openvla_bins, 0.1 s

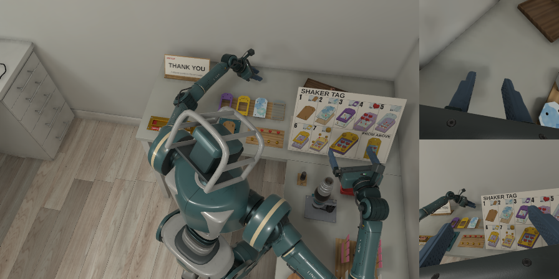R 443 41 1142, -5 -72 69, 100 -8 -2, 110. L 240 -319 1799, 72 20 67, 26 81 -52, 39. Base. Camera 1434, -6 -53 -85

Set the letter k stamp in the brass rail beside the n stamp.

128 128 128 128 128 128 255 128 128 128 128 128 128 91 139 132 116
